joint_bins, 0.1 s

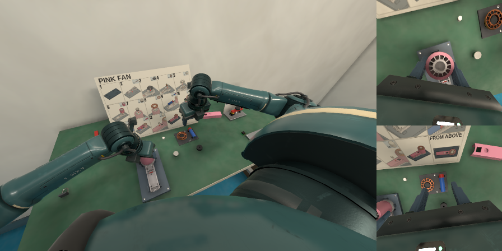R joints 44 64 -45 122 -121 93 54, 435 -305 107, 31 -7 -95, -12 -99 4, 58. L joints 65 11 -82 101 -127 83 45, 422 -71 56, 26 -22 -94, -66 -75 0, 56. Torso joints 391. Base. Camera 95 -47 502, 58 -41 -71, -58 -82 0

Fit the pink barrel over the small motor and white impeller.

128 128 128 128 128 128 128 134 127 128 127 127 127 127 128 108 128 128 128 128
